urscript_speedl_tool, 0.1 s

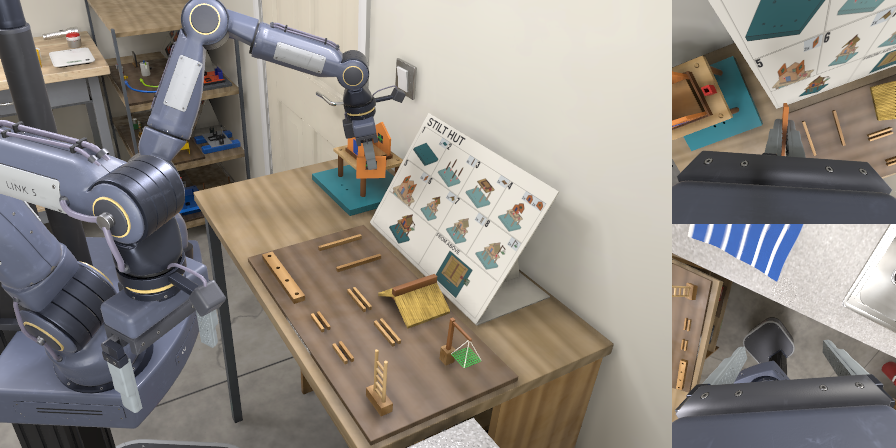R -191 523 517, 0 100 0, -55 0 -83, 110. L 79 647 1276, 20 98 1, 4 0 -100, 5. Base. Camera 827, 0 54 84, 100 0 0

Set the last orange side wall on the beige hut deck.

speedl(in_tool([0.000, 0.000, 0.000, 0.00, 0.00, 0.00]), a=5) # right
rq_move(0) # right
speedl(in_tool([0.068, -0.225, -0.029, 0.08, -0.01, -0.67]), a=5) # left
rq_move(255) # left
set_base([0.000, 0.000, 0.00])
